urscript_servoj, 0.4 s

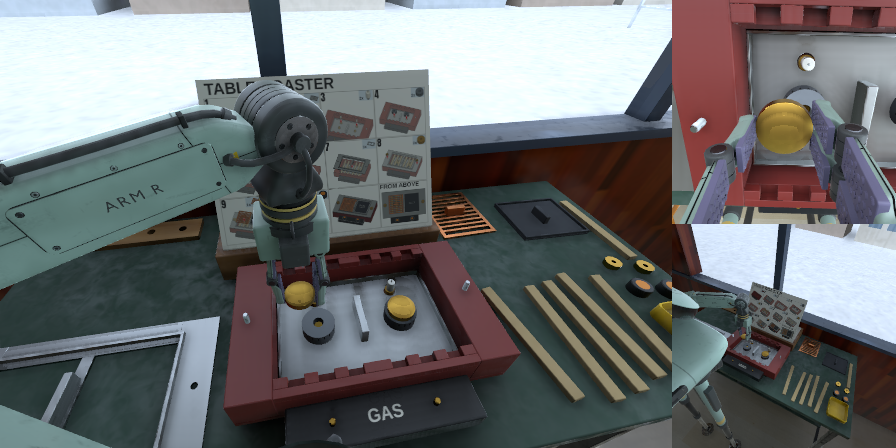R joints -74 112 59 132 -127 -96 113, 513 -7 122, 0 1 -100, 2 -100 -1, 44. Torso joints 541. Base. Camera 239 -15 479, 75 -13 -65, -17 -99 0
servoj([-1.2958, 1.9559, 1.0305, 2.3120, -2.2106, -1.6755, 1.9637])
rq_move(162)
set_torso([0.541])
set_base([0.000, 0.000, 0.0000])

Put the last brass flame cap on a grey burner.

servoj([-1.2245, 1.9053, 1.0949, 2.4046, -2.1409, -1.6183, 1.8616])
rq_move(187)
set_base([0.000, 0.000, 0.0002])
